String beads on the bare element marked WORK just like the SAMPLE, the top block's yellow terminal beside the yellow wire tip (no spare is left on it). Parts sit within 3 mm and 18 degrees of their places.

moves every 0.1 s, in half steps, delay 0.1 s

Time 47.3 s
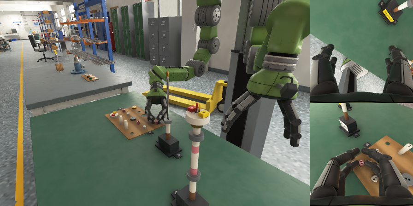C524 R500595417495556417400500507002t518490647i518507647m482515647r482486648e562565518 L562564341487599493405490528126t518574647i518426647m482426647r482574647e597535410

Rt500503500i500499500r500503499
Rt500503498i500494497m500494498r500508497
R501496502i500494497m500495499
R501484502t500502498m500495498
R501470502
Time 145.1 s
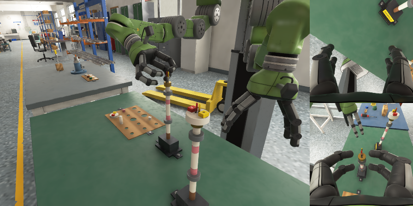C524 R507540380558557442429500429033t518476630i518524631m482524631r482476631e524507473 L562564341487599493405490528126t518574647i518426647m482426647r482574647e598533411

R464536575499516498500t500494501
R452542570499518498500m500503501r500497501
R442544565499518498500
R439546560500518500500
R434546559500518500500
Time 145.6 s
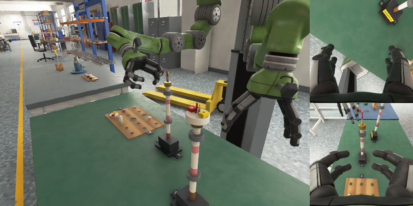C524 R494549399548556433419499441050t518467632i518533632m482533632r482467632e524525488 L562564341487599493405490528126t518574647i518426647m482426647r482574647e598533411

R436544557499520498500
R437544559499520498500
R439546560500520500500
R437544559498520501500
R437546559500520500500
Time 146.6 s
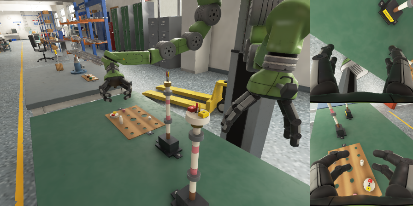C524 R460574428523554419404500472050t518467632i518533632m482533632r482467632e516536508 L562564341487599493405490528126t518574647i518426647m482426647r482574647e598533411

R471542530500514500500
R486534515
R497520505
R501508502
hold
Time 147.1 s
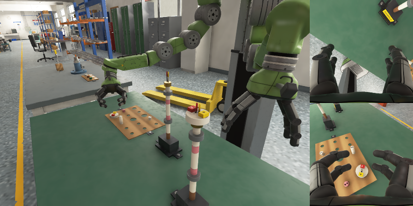C524 R450585436515554417401501483050t518467632i518533632m482533632r482467632e513537511 L562564341487599493405490528126t518574647i518426647m482426647r482574647e598533411

hold
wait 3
R503498500
hold
hold
R501498502
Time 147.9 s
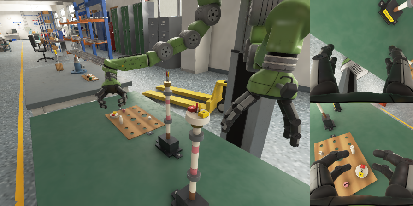C524 R450586435514554417401500483050t518467632i518533632m482533632r482467632e514537511 L562564341487599493405490528126t518574647i518426647m482426647r482574647e598533411

hold
R501502502
R503512503
R503526503
R503536503
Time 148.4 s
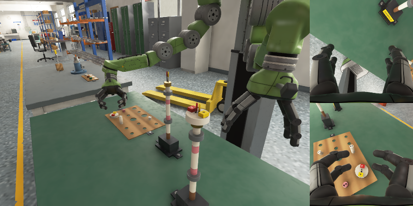C524 R450588435514554417401500483050t518467632i518533632m482533632r482467632e513537511 L562564341487599493405490528126t518574647i518426647m482426647r482574647e598533411

R501536502498502501500
R501532502
R501524502
R503512503
R503506503
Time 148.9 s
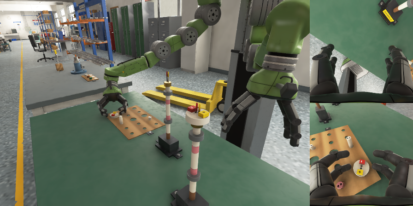C524 R450596435514553417401500484050t518467632i518533632m482533632r482467632e510535510 L562564341487599493405490528126t518574647i518426647m482426647r482574647e598533411

hold
hold
R504498502
Rt500505499i500495499m500495499r500505499
hold
Rt500504499
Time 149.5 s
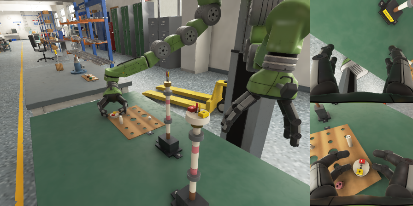C524 R450597435514554417401500484050t518467632i518533632m482533632r482467632e510535510 L562564341487599493405490528126t518574647i518426647m482426647r482574647e598533411

Rt500504500i500495500m500495500r500505500
Rt500506500i500495500m500495500r500505500
Ri500495500m500499500r500500499
Ri500495500r500500499
Ri500495500m500500499
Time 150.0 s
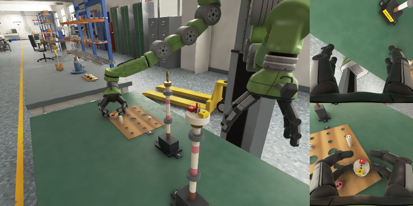C524 R450597435513554417401500484032t518477631i518524631m482527631r482472631e510535510 L562564341487599493405490528126t518574647i518426647m482426647r482574647e598533411

Rt500501500i500495500
Rt500502500i500495500
Rt500502500i500495500
Rt500502500i500495500
Rt500502500i500495500
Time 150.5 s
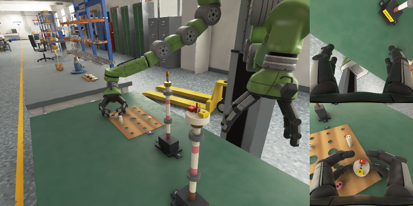C524 R450597435514554417401500484022t518479631i518517631m482528631r482472631e510535510 L562564341487599493405490528126t518574647i518426647m482426647r482574647e598533411

Rt500502500i500495500
Rt500502500i500495500
Rt500502500i500495500
Rt500502500i500495500
Rt500502500i500495500
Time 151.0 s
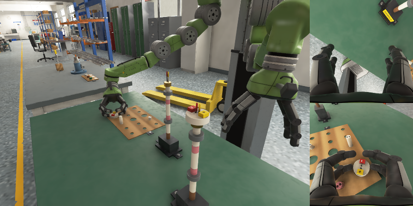C524 R450597435514554417401500484012t518482631i518510631m482528631r482472631e510535510 L562564341487599493405490528126t518574647i518426647m482426647r482574647e598533411

Rt500502500i500496500
Rt500502500
Rt500502500
Rt500502500
Rt500503500
hold
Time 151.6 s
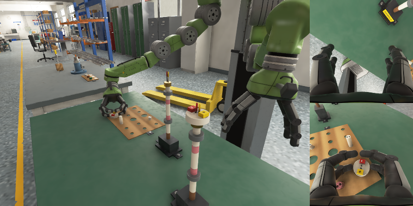C524 R450597435514554417401500484003t518486631i518504631m482528631r482472631e510535510 L562564341487599493405490528126t518574647i518426647m482426647r482574647e598533411

Rt500502500
Rt500502500
hold
Rt500502500
Rt500502500
hold
Rt500502500
hold
Rt500503499
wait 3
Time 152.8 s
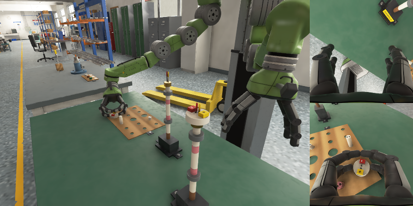C524 R450597435514554417401500484000t518492631i518505631m482528631r482472631e510535510 L562564341487599493405490528126t518574647i518426647m482426647r482574647e598533411

hold
Rt500502499
Rt500498499i500498498m500498499r500502499
Rt500499498i500495497m500496499r500504499
hold
Rt500503498i500494497m500493498r500507498
Rt500501499i500498499m500497499r500503499
Ri500498499
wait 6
R503498503501502502500
R501498502501510502500
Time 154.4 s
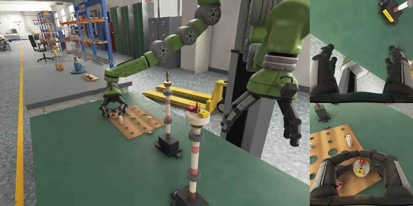C524 R450597435514554417401500484000t518490630i518503630m482527630r482472631e510535510 L562564341487599493405490528126t518574647i518426647m482426647r482574647e598533411

R501496502500520500500
R503496503499528498500
R503498503500532500500
R501498502498534501500
R498498501498534501500
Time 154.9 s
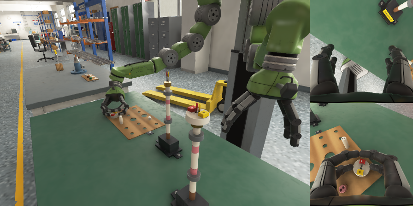C524 R449597435497555416400500504000t518490630i518503630m482527630r482472630e523547513 L562564341487599493405490528126t518574647i518426647m482426647r482574647e598533411

R498498501498534501500
R498498501498536501500
R500498503500536500500
R500498503500534500500
R500498503498534501500
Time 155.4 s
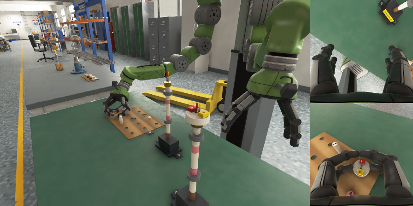C524 R448597435473554421405500533000t518490630i518503630m482527630r482472630e538556515 L562564341487599493405490528126t518574647i518426647m482426647r482574647e598533411

R500500503498536501500
R500498503500536500500
R500498503500534500500
R500498503500534500500
R500500503500536500500
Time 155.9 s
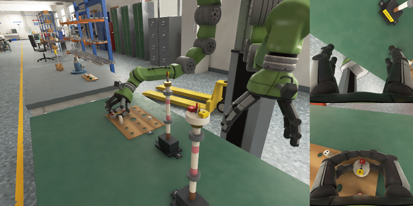C524 R447597436447554435423500564000t518490630i518503630m482527630r482472630e548559514 L562564341487599493405490528126t518574647i518426647m482426647r482574647e598533411

R500498503500536500500
R501500504501534502500
R501498504501534502500
R501500504500536500500
R500498503500536500500
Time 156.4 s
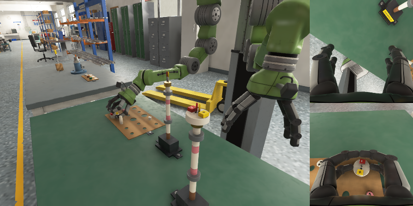C524 R446597437429554455447500585000t518490630i518503630m482527630r482472630e552559512 L562564341487599493405490528126t518574647i518426647m482426647r482574647e598533411

R498500504500536500500
R500500506500536500500
R501498504500532500500
R501498504500526500500
R501500504500516500500t500499500i500500499m500498499
